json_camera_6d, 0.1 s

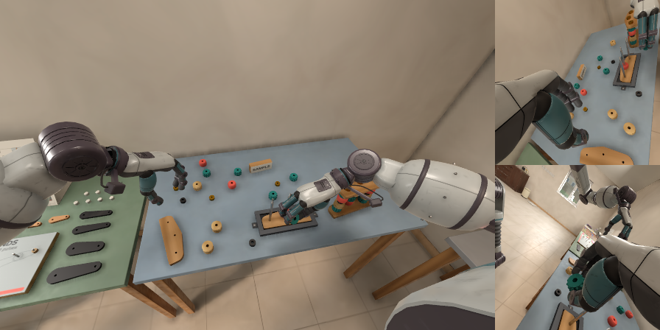R 149 164 628, -38 69 62, -89 -8 -46, 33, tips 22 31 153, 34 84 154, 9 84 154. L -228 76 566, 0 72 70, -56 58 -59, 50, tips 21 -23 153, 34 -93 154, 9 -93 155. Camera 1528, 0 -72 -70
{"right": {"position": [0.149, 0.164, 0.628], "rotation": [0.268, 0.719, -0.642, -0.886, -0.077, -0.457], "gripper": 0.033, "thumb": [0.022, 0.031, 0.153], "index": [0.034, 0.084, 0.154], "middle": [0.009, 0.084, 0.154]}, "left": {"position": [-0.228, 0.076, 0.566], "rotation": [0.829, 0.387, -0.403, -0.559, 0.580, -0.592], "gripper": 0.050, "thumb": [0.021, -0.023, 0.153], "index": [0.034, -0.093, 0.154], "middle": [0.009, -0.093, 0.155]}}

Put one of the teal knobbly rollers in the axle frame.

{"right": {"position": [0.113, 0.107, 0.641], "rotation": [0.132, 0.733, -0.667, -0.845, -0.268, -0.462], "gripper": 0.017, "thumb": [0.023, 0.052, 0.147], "index": [0.032, 0.074, 0.152], "middle": [0.008, 0.073, 0.151]}, "left": {"position": [-0.229, 0.076, 0.566], "rotation": [0.829, 0.387, -0.404, -0.559, 0.580, -0.592], "gripper": 0.050, "thumb": [0.021, -0.023, 0.153], "index": [0.034, -0.093, 0.154], "middle": [0.009, -0.093, 0.155]}}
